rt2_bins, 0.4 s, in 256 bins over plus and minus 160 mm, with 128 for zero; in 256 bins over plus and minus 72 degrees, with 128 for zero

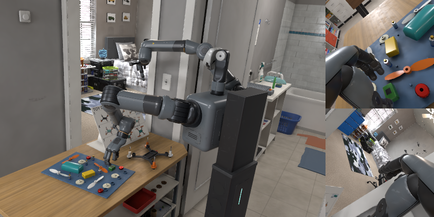R 685 -26 470, 24 -36 -90, 86 -36 37, 96, tips 17 -13 122, 29 106 123, 6 107 125, -18 107 121. L 432 334 64, 2 1 -100, 35 -94 0, 47, tips 17 -15 123, 27 -79 124, 6 -79 124, -13 -40 67. Base. Camera -689 1024 828, 70 -64 -32, -65 -75 8

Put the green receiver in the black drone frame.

0 128 128 128 128 128 128 0 128 128 128 128 128 128 128 128 128 128 128 128 128 128 113 128 128 128 128 128 128 128 128 128 128 128 128 128 128 128 128 128 128 128
